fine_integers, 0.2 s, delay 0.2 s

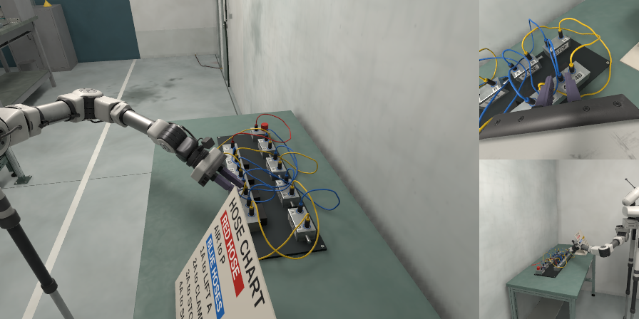R 824 -59 102, 69 -49 -53, -58 -82 1, 23. Base. Camera 682 -739 648, 18 82 -55, 97 -23 -2
82371,-5869,10153,23936,-7570,13259,2257,0,0,0

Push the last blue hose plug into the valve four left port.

81561,-6019,19786,25446,-9486,9640,6633,-3,0,0
